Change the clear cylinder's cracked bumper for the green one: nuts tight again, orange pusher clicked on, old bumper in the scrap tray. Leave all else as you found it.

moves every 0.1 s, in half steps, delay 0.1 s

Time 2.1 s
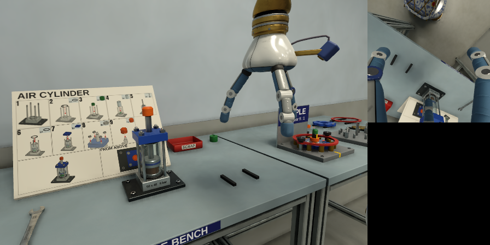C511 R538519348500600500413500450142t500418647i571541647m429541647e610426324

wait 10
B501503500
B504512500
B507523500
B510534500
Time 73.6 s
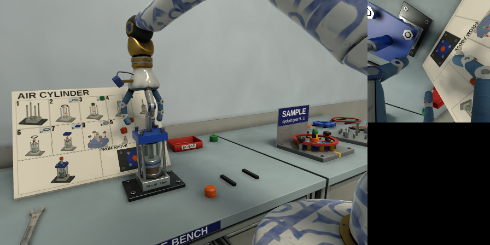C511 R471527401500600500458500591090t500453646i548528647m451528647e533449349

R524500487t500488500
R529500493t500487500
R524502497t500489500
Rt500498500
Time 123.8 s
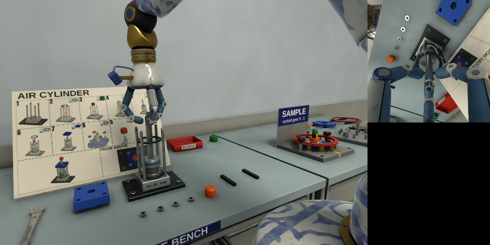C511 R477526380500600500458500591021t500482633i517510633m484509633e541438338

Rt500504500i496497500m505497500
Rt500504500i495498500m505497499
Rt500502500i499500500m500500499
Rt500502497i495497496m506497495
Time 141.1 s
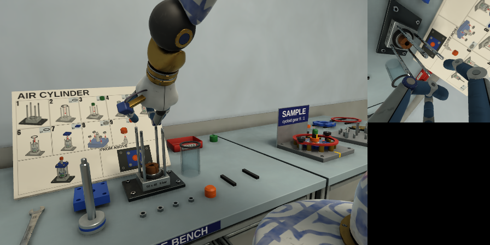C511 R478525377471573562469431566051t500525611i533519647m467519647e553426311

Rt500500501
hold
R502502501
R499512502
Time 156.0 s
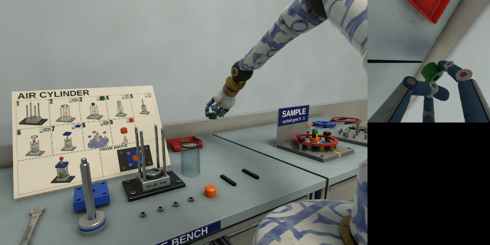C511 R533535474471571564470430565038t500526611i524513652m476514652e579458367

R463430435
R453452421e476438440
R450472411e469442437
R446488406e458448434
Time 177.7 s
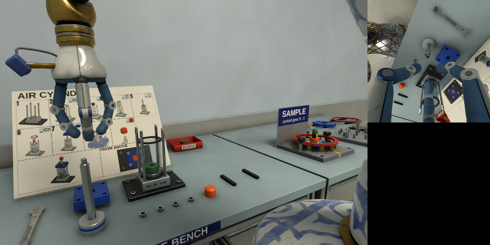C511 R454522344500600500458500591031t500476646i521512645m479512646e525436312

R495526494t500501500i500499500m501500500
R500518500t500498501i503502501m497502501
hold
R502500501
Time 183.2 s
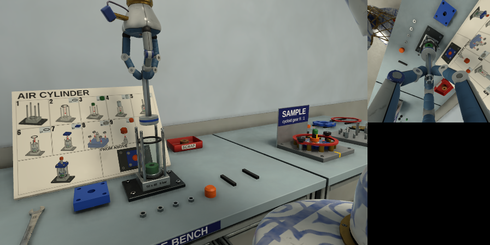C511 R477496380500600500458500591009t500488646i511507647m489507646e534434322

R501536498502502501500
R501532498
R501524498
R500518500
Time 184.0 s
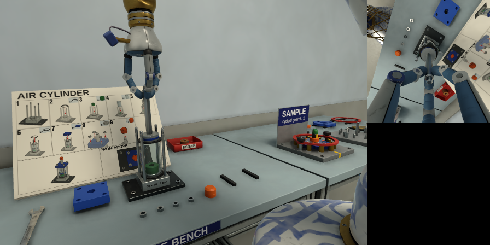C511 R477507380500600501459499591009t500488646i511507647m489507646e534434322

R500500500
hold
Ri474482479
R500500500
R500512500
R501528498
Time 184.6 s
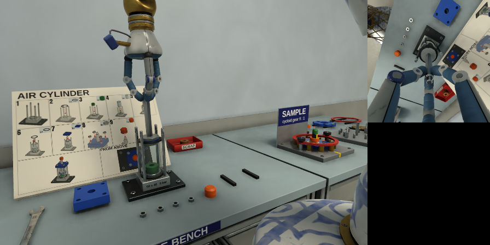C511 R476508380499600501459499591009t500488646i512507647m489507646e534434322

R501542498
R500550500
R500546500
R500534500
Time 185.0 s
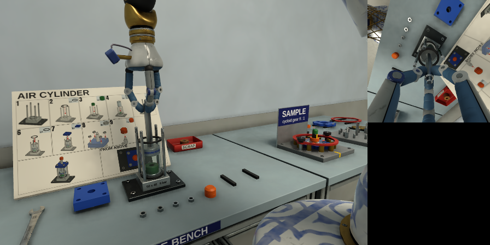C511 R476516380500600501459499591009t500488646i512507647m489507646e532435323

R501522498
R501518498
hold
R500502500
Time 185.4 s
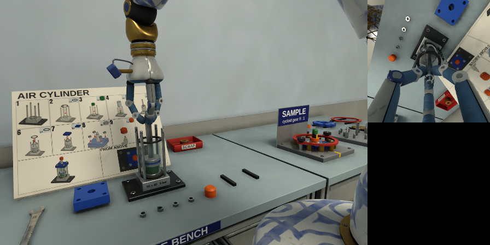C511 R477523380500600501459499591009t500488646i512507647m489507646e531436323

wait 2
R500502500t501515492i482487487m517490488
Rt500497501i495495497m502498499
Rt500469508i524513506m474515507
Rt500438503i552530503m450529504
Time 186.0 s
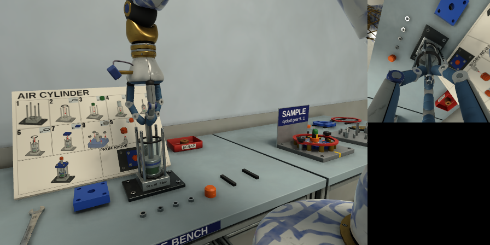C511 R477523380499600501459499591012t500485647i512506647m488506646e531436323

Rt500445500i549529502m453528502
Rt500465495i532520497m468518497
Rt500483495i520512494m479512494
Rt500490497
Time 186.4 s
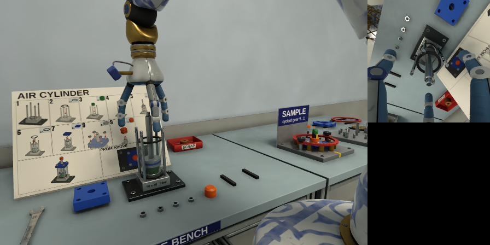C511 R476523380499600501459499591127t500425650i561535650m439535650e531436323

Rt500493497
hold
R500492500t500506499i496498499m504498499
R500478500t500513500i491495500m510495500
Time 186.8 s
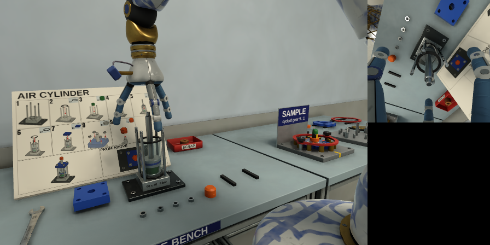C511 R476523380499600501459499591142t500417646i571541647m429541647e531436323

R497470498t500513500i491495499m510495499
R492470494t500510500i491495500m509495500
R475478487t500507500i491495500m509494500
R453490477t500505500i496498500m504497500
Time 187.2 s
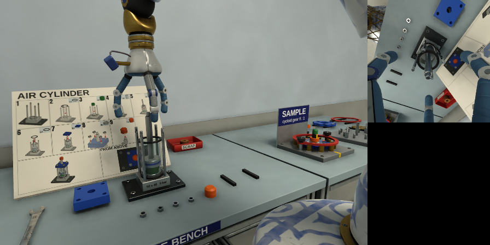C511 R474517379499600501459499591117t500433647i558533647m443533647e531436323

R430498463t500505500i497498500m504498500
R414502455t500504500i497498500m503499500
R408508453t500500501i492495501m508495501
R408522453499498502500t500498500i499500500m501499500
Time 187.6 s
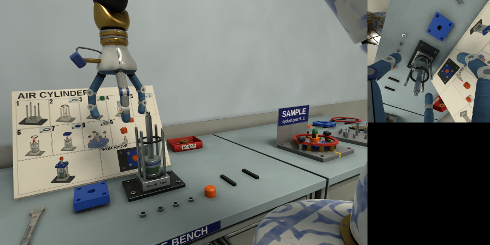C511 R457517370500600501459499591106t500438647i553530647m448530647e522440322

R419544458t500499500i499500500m501499500
R437570468500500500500t500510500i489494500m511494500
R459590479t500502499i500500499m499501499
R481602489499500502500t500501499
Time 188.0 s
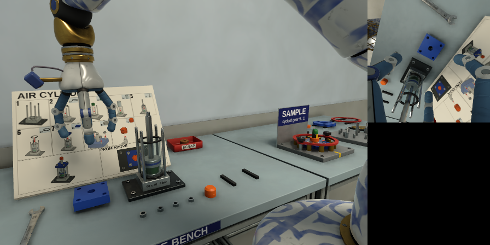C511 R444528364501600501458500591095t500442647i547528647m454527647e514447322

R495600497i506503499
R502590501t500499500
R502570501m498501500
R502548501
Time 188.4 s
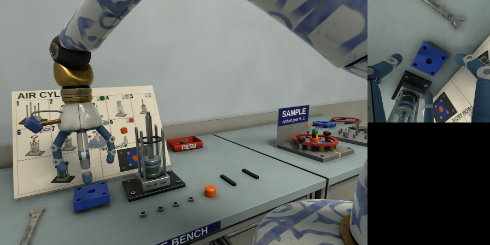C511 R443548363500600500458500591103t500440646i552530646m448530646e508453324

R502526501
hold
hold
hold
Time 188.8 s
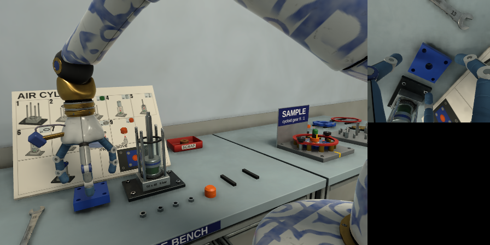C511 R443553363500600500458500591104t500439646i552530646m448531646e506455325

hold
R499510502
R499522504
R498536506
R499542504e483522500
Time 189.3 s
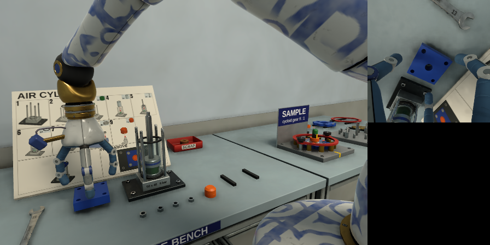C511 R443555363500600500458500591104t500439646i552530646m448531646e505456325

R499538502e484520499
R500526500
R502512501
hold
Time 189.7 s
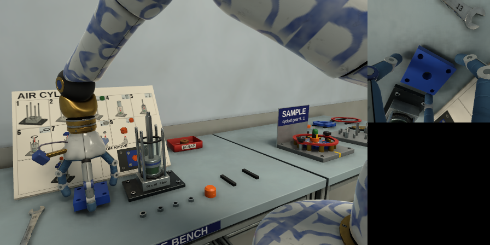C511 R443563364500600500458500591104t500439646i552530646m448531646e503460325

hold
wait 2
R500500500t500506500i495497500m505497500
hold
Ri495497500m505497500
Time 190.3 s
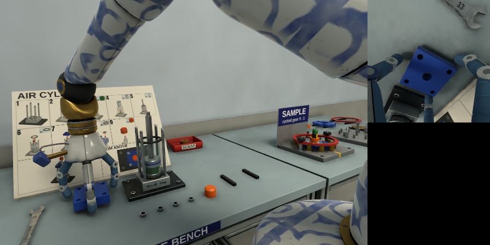C511 R443563364500600500458500591099t500442647i550529646m450529646e503460326

Ri495497500m505497500
Rt500501500i495497500m505497500
Rt500501500i495497500m505497500
Rt500503500i495497500m505497500
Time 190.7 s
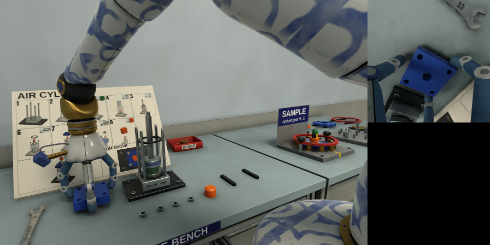C511 R443563364500600500458500591089t500445646i544525646m455526646e503460326

Rt500504500i500500501m500500501
Rt500504500i500501500
Rt500505500
Rt500505500
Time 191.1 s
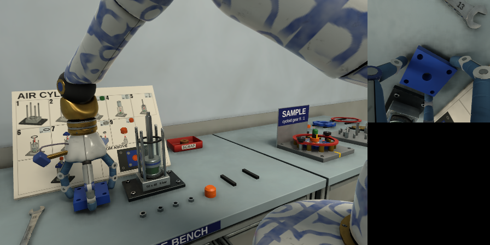C511 R443563364500600500458500591086t500450646i544525647m455526647e503460326

Rt500505500m500500499
Rt500505499
Rt500503500i496497500m503498500
Rt500509499i487492499m512493499
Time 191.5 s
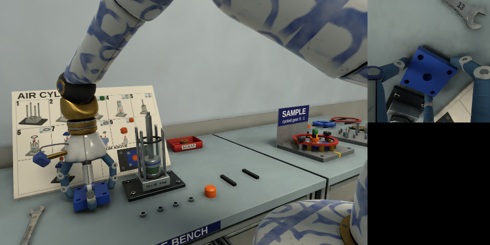C511 R443563364500600500458500591083t500454646i544526647m455526646e503460326

Rt500514497i479488496m520488496
R500490500t500516496i478488495m522488495
R500476500t500516497m521489496
R500452500t500514497i478490495m522491496
R500424500
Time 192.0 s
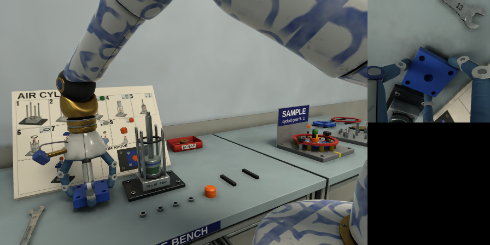C511 R443561364500600500458500591076t500458646i542523646m457523646e503459325

R500402500
R501390498
R501386498
R500384500
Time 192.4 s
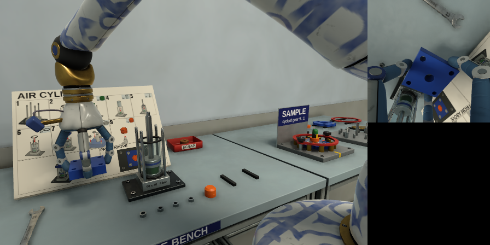C511 R443543364500600500458500591075t500459646i542523646m457523646e508453323

R508386506500500497500
R522390510t500511498i477491495m522491496
R544406521
R568428535
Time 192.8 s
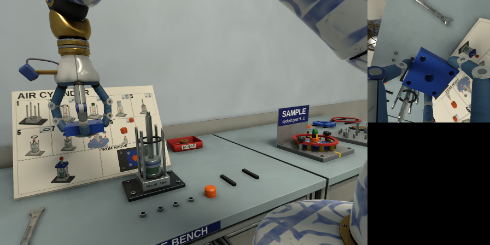C511 R444519365500600500458500591075t500459646i542523646m457523646e513447322

R587454546
R597478550i477492495m523492496
R595492549
R587496544
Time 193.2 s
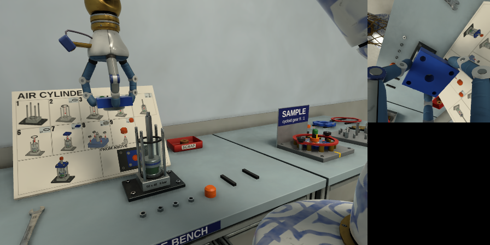C511 R461509373500600500458500591075t500459646i541523646m457523646e525439323

R565500533
R541506521
R519506511
R509502504i476492495m524492495
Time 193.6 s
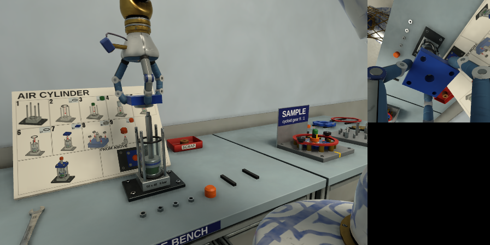C511 R475510380500600500458500591075t500460646i541523646m457523646e532436323

hold
R500498500
hold
R500504497
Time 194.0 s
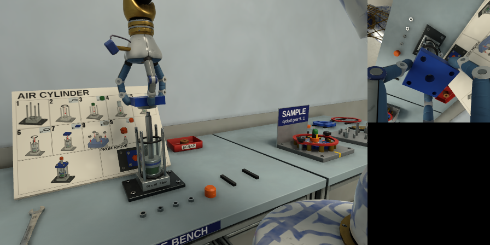C511 R476510381501600500458500591075t500460646i541524646m457523646e532435323

R503512492502500501500
R505524493i476492495m525493495
R503534495
R501540498499500502500
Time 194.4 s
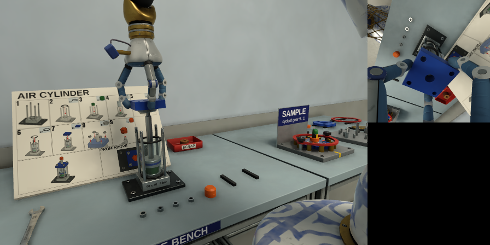C511 R477513380500600501458499591075t500460646i541524646m457524646e533435323

R501542498
R503536500
R500528500
R500520500t500509498i475493495
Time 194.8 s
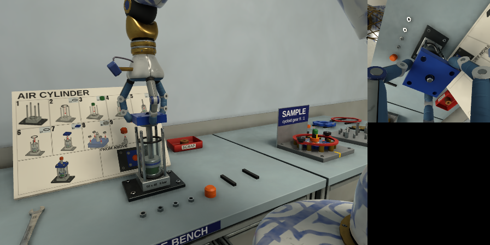C511 R477522380500600500458500591075t500460646i541524646m457524646e532436324

R500518500
R500512500
hold
hold
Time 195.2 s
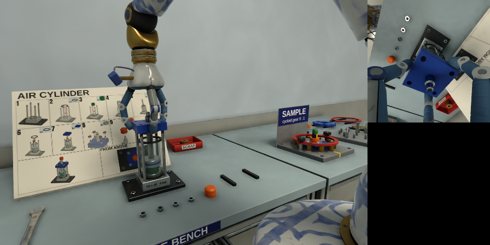C511 R477526380500600500458500591075t500460646i541524646m457524646e531437324

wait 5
R500508500t500508498i475494494m525494495
R500520500
R500524500
R500520500
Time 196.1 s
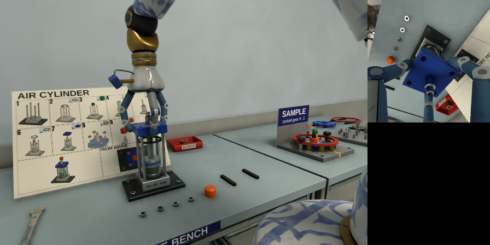C511 R477528380500600500458500591075t500460646i541524646m458524646e530437325

R500516500i475495495
R499514502
Rt500507499
hold
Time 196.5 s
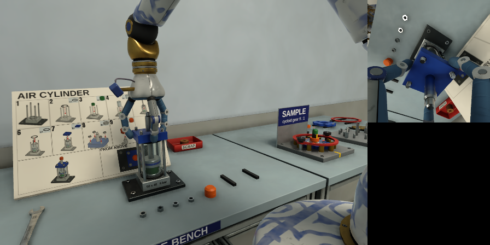C511 R477532380500600500458500591075t500460646i541524646m458524646e529438326

hold
R500500500t500506499i481496497m517494498
Rt500502500i493499500m506499500
R500498500500500500500t500499500i501500500m500501500
Rt500499500i501501500m499501500
R500498500t500498500i501501500m499501500
R500494500t500498500i501502500m499501500
R500484500t500492501i504503500m496503500
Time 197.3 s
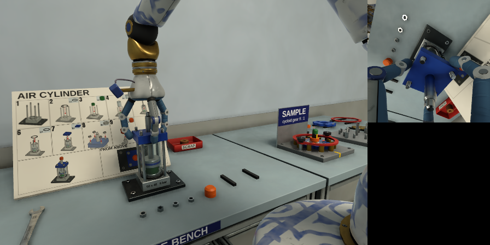C511 R477532380500600500458499591079t500458646i544524647m455525647e529438325

R500470500t500485501i509506500m490507500
R500454500t500486500m491506500
R500444500t500490500i505503500m496503500
R500450500m501500500
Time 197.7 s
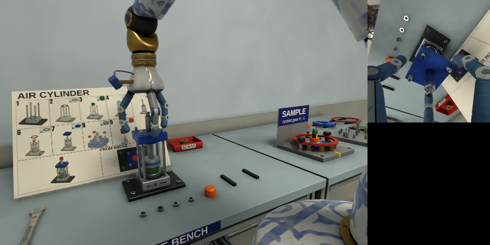C511 R477526380499600500458499591100t500445647i551529647m447530647e531437324

R500464500t500498500
R500480500m501499500
hold
hold
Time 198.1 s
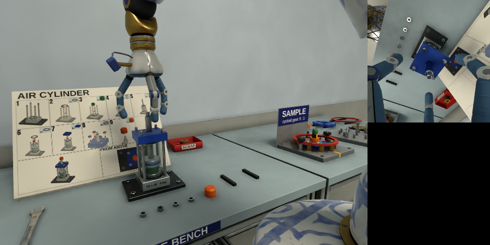C511 R477518380499600500458499591104t500440647i552530647m448530647e533435323

hold
hold
R501488498t500502500i498499500m502499500
R500474493500498500500t500508500i493496500m507496500
R500468473500496500500t500511500i490494500m510494500
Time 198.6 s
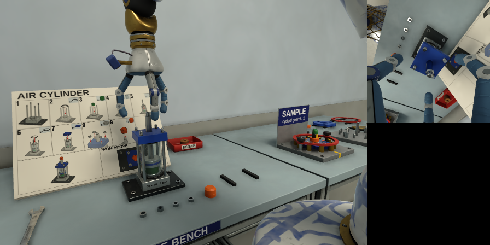C511 R477517379499600500458499591102t500441647i551530647m449530647e533435323

R498474450500496500500i490494500m510494500
R498484426500496500500t500506500i490494498m510494498
R498496408500494500500i490494493m510494493
R498512401498494499500t500505499i490494490m510494490
